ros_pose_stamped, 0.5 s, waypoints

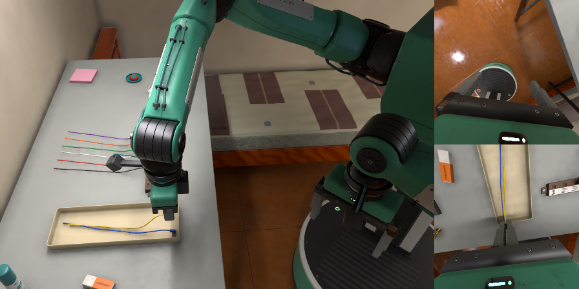R 640 -378 72, 0 -1 -100, -71 -71 1, 4. L 497 -67 150, 0 0 -100, 0 -100 0, 110. Camera 926 -6 702, -56 -47 -69, -65 76 1
right_pose: {position: {x: 0.6401, y: -0.3776, z: 0.0724}, orientation: {x: 0.923, y: -0.384, z: 0.001, w: 0.004}}
right_gripper: {position: 0.0044}
left_pose: {position: {x: 0.4968, y: -0.0665, z: 0.1499}, orientation: {x: -1.000, y: 0.000, z: 0.001, w: 0.001}}
left_gripper: {position: 0.1100}

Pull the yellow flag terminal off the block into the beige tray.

right_pose: {position: {x: 0.6396, y: -0.3773, z: 0.0314}, orientation: {x: 0.924, y: -0.384, z: 0.002, w: 0.002}}
right_gripper: {position: 0.0004}
left_pose: {position: {x: 0.4964, y: -0.0662, z: 0.1499}, orientation: {x: -1.000, y: 0.000, z: 0.000, w: 0.001}}
